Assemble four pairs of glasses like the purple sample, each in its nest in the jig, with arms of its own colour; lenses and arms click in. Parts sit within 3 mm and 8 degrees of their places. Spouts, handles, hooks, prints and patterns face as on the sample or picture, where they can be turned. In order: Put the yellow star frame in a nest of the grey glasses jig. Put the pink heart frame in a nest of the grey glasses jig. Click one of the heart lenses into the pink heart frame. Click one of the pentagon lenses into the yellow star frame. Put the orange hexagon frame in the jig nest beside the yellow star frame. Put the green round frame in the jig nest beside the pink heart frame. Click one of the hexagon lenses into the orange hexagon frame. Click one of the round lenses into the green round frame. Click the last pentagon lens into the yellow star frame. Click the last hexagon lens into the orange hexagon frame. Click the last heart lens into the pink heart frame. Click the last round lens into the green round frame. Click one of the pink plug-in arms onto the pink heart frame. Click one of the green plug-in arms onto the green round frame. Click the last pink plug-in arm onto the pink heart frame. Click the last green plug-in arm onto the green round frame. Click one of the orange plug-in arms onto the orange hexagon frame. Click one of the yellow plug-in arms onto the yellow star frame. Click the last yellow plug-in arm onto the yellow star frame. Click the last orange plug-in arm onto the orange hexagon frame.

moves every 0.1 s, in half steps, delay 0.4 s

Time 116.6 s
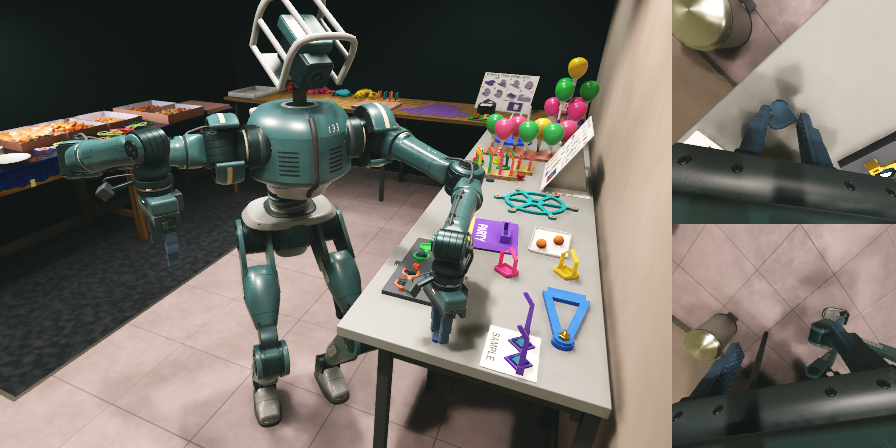C524 R413607458500600499442500581100e355573502 L553658456500600501480499598031e577593526

L500482500
L497460499
L479440496500494500500
L457434496500488500500
L433436494500478500500
L420448493501466502500
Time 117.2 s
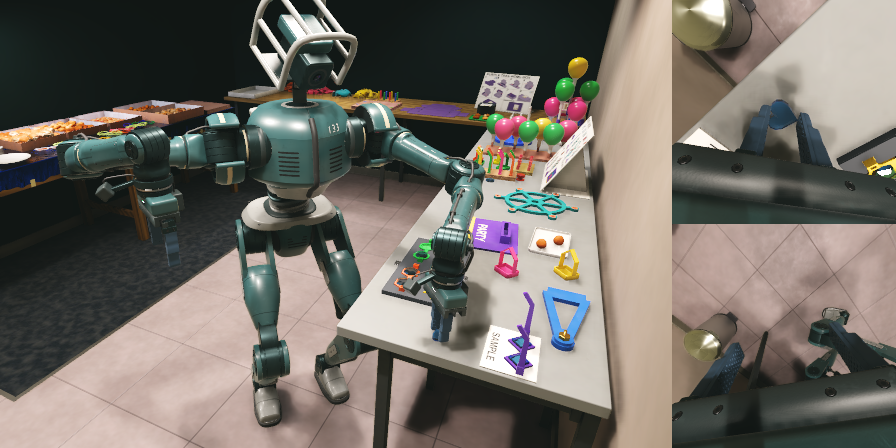C524 R413607458499600499442500581100e355573502 L552654456500600501480499598031e577591526

L412458491501462502500e457474468
L415466491500462500500e452480468
Re500502500 L423472493500470500500e456486475
L435478493500478500500
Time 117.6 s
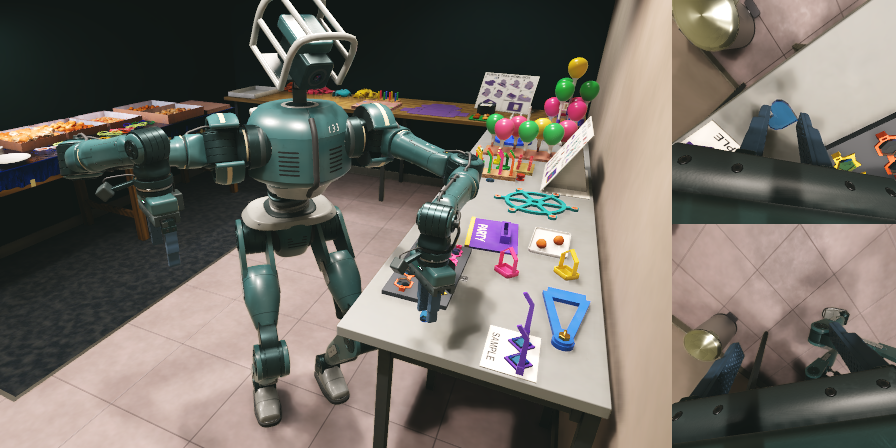C524 R413607458499600499442500581100e355573502 L540641454500600501464499593031e572586522

L450484495500488500500
L462486495
L482494497
L494498499
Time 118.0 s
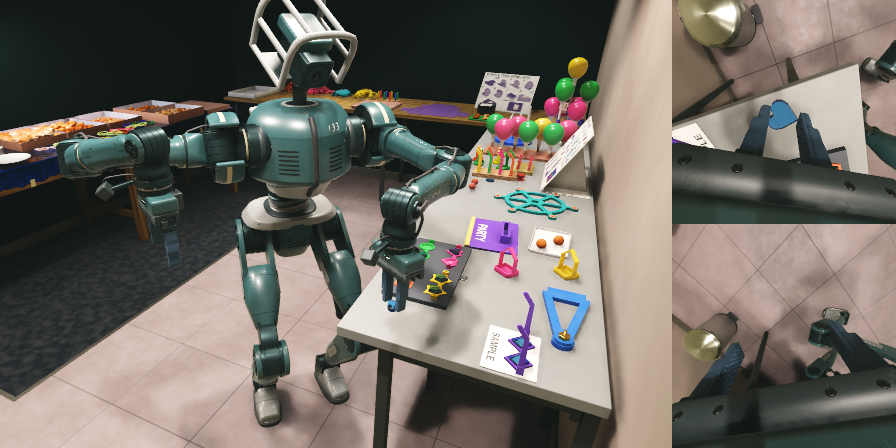C524 R412607458499600499442500581100e355574502 L524635452500600501444499583031e563582516

hold
hold
L500500500 B499501503
B496505510
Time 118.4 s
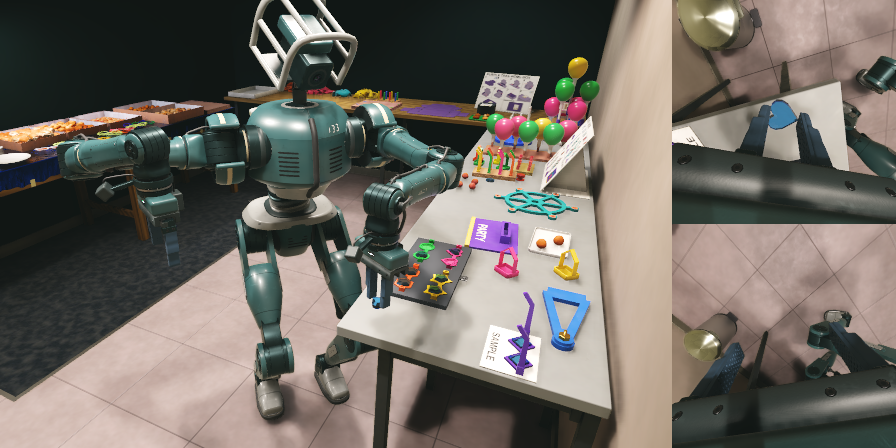C524 R413607458500600499442500581100e355574502 L518633452500600501443499582031e560581514

B491512521
B485518533
B480524544
B476528552
B473531558
B471533562
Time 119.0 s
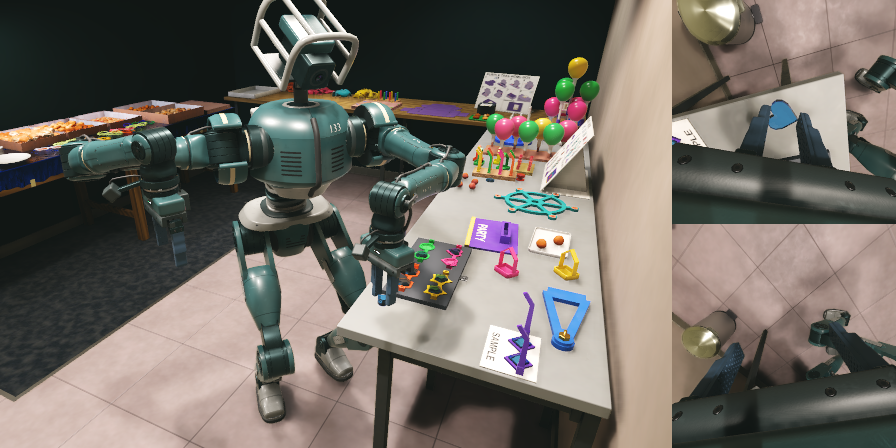C524 R419607459500600500439500579100e362574501 L525633457500600501439499579031e566581524

B470534563
B470533562
B471532561
B474529556
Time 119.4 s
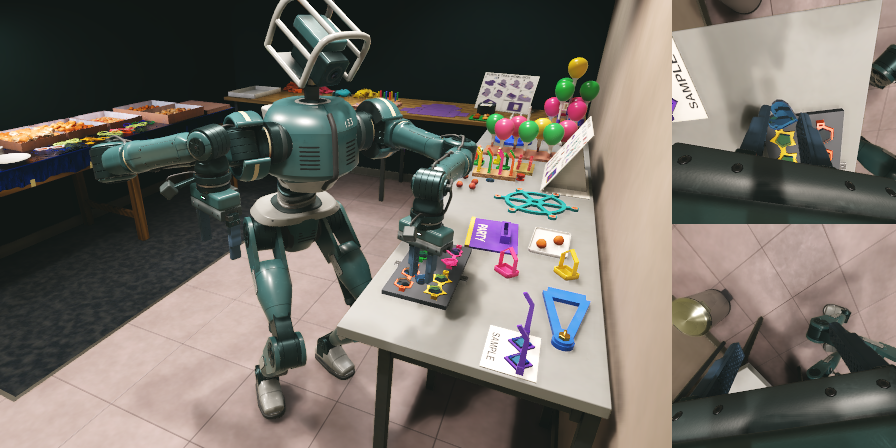C524 R446607467500600499427500568100e384574499 L551633482500600501427499569031e581581556

B478526549
B482522541
B486516531
B492510519
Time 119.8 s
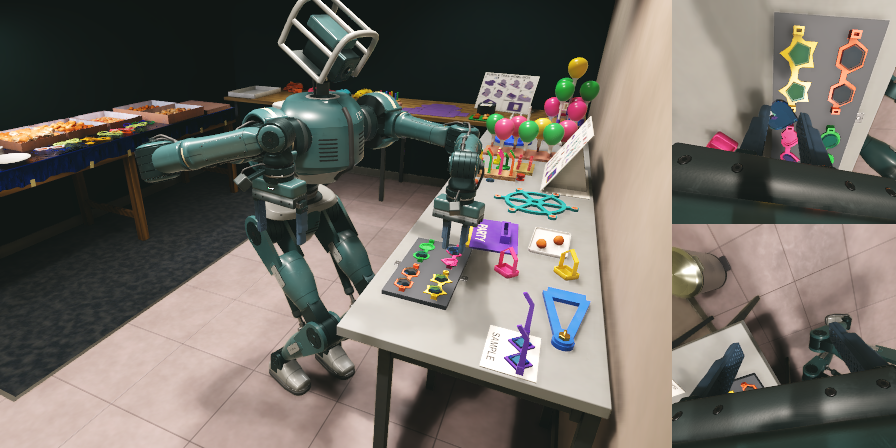C524 R474607482500600499416500554100e407574501 L575633516499600501416499554031e590581593

hold
hold
hold
hold
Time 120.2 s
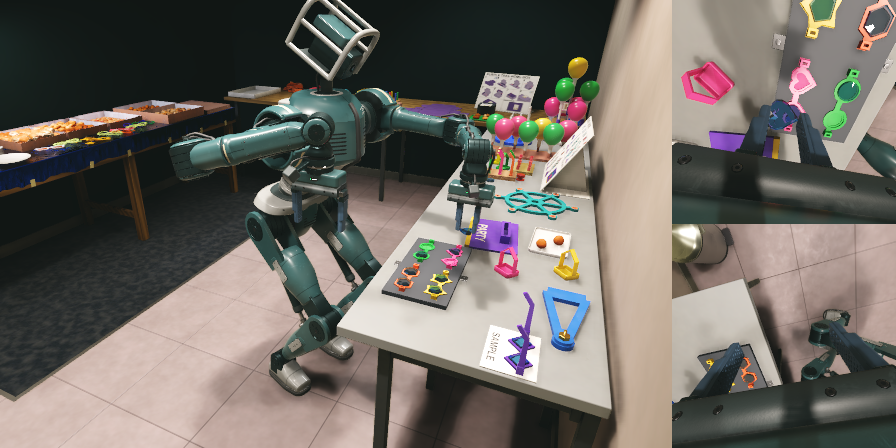C524 R490607493500600499410500544100e419574504 L586633538499600500410499545031e592581614

hold
hold
hold
L486516492
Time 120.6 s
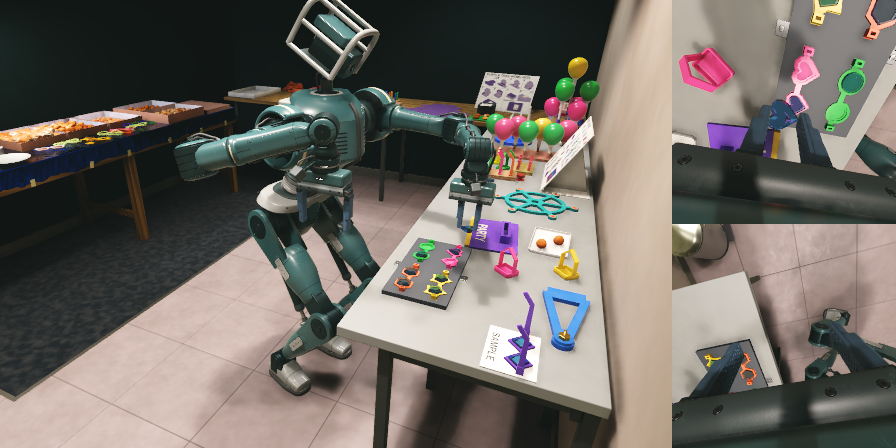C524 R490607493500600499410500543100e419574504 L586633539500600501410499544031e592581613

L470536486
L460554480
L457562480
L466556483
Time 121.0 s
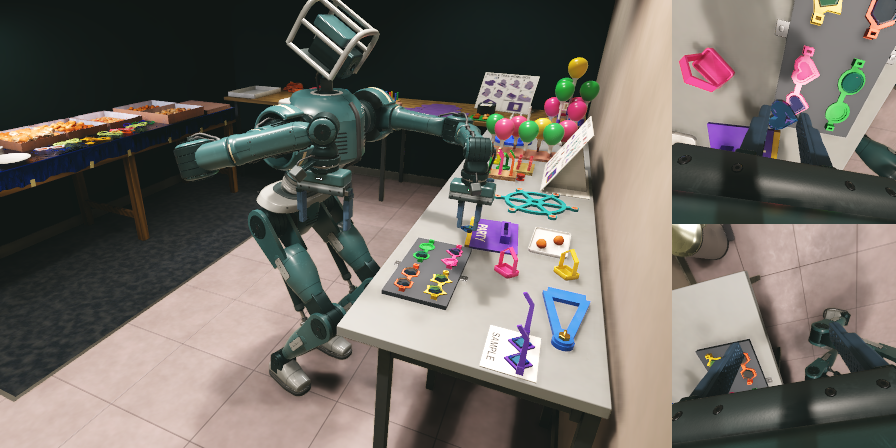C524 R491607493500600499410500543100e419574504 L585634538499600501410499544031e592582613

L477544489
L487524494
L496508498
hold
